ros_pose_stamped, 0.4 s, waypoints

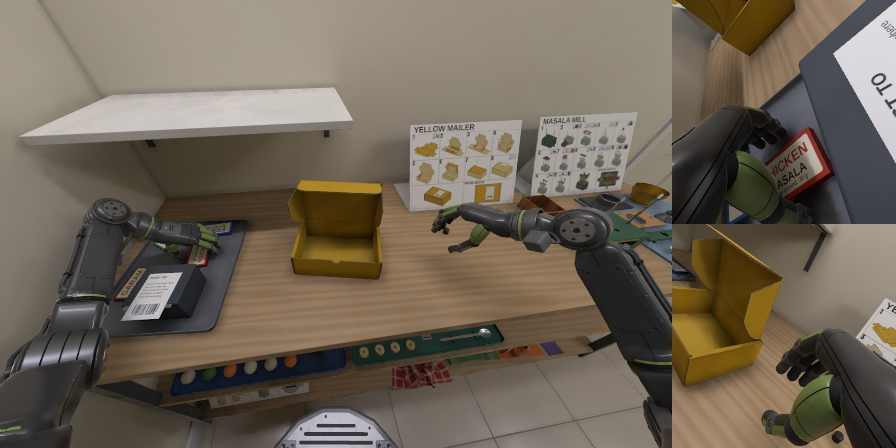R 476 -262 150, 16 39 -91, 81 47 34, 42, tips 15 18 124, 22 75 125, 4 76 125, -12 75 122, -27 78 109. L 533 412 20, 20 3 -98, -24 97 -2, 82, tips 15 2 125, 21 -95 125, 4 -95 125, -12 -96 122, -28 -97 106. Base. Head 0 43. Camera 105 0 542, 73 0 -68, 0 -100 0
right_pose: {position: {x: 0.4760, y: -0.2620, z: 0.1504}, orientation: {x: -0.470, y: -0.856, z: -0.215, w: 0.026}}
right_gripper: {position: 0.0423}
right_thumb: {thumb_x: 0.0152, thumb_y: 0.0181, thumb_z: 0.1242}
right_index: {index_x: 0.0216, index_y: 0.0752, index_z: 0.1252}
right_middle: {middle_x: 0.0040, middle_y: 0.0756, middle_z: 0.1251}
right_ring: {ring_x: -0.0123, ring_y: 0.0754, ring_z: 0.1218}
right_little: {little_x: -0.0274, little_y: 0.0779, little_z: 0.1093}
left_pose: {position: {x: 0.5327, y: 0.4119, z: 0.0199}, orientation: {x: -0.122, y: 0.987, z: 0.003, w: 0.103}}
left_gripper: {position: 0.0817}
left_thumb: {thumb_x: 0.0148, thumb_y: 0.0016, thumb_z: 0.1245}
left_index: {index_x: 0.0209, index_y: -0.0952, index_z: 0.1250}
left_middle: {middle_x: 0.0039, middle_y: -0.0951, middle_z: 0.1253}
left_ring: {ring_x: -0.0124, ring_y: -0.0962, ring_z: 0.1218}
left_little: {little_x: -0.0282, little_y: -0.0970, little_z: 0.1061}
base: {forward: 0.0000, left: 0.0000, turn_left: 0.000}
head: {pan: 0.001, tilt: 0.751}

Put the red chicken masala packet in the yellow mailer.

right_pose: {position: {x: 0.4760, y: -0.2625, z: 0.1503}, orientation: {x: -0.470, y: -0.856, z: -0.216, w: 0.026}}
right_gripper: {position: 0.0420}
right_thumb: {thumb_x: 0.0149, thumb_y: 0.0186, thumb_z: 0.1239}
right_middle: {middle_x: 0.0040, middle_y: 0.0758, middle_z: 0.1251}
right_ring: {ring_x: -0.0123, ring_y: 0.0755, ring_z: 0.1218}
right_little: {little_x: -0.0282, little_y: 0.0778, little_z: 0.1092}
left_pose: {position: {x: 0.5327, y: 0.4111, z: 0.0160}, orientation: {x: -0.122, y: 0.987, z: 0.004, w: 0.103}}
left_gripper: {position: 0.0682}
left_thumb: {thumb_x: 0.0153, thumb_y: -0.0067, thumb_z: 0.1243}
left_index: {index_x: 0.0207, index_y: -0.0842, index_z: 0.1250}
left_middle: {middle_x: 0.0039, middle_y: -0.0861, middle_z: 0.1253}
left_ring: {ring_x: -0.0124, ring_y: -0.0882, ring_z: 0.1218}
left_little: {little_x: -0.0272, little_y: -0.0815, little_z: 0.1090}
base: {forward: 0.0000, left: -0.0001, turn_left: 0.000}
